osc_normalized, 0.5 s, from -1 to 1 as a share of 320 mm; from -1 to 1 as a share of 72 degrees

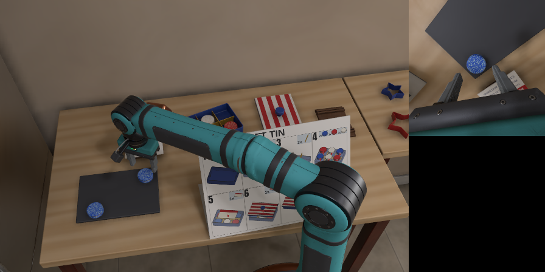R 377 507 69, 0 0 -100, 33 94 0, 64. Base. Camera -372 266 1088, 65 4 -76, 2 -100 -3

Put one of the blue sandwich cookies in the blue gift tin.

[0.000, 0.001, -0.105, 0.000, 0.000, 0.000, -0.16, 0.000, 0.000, 0.000]
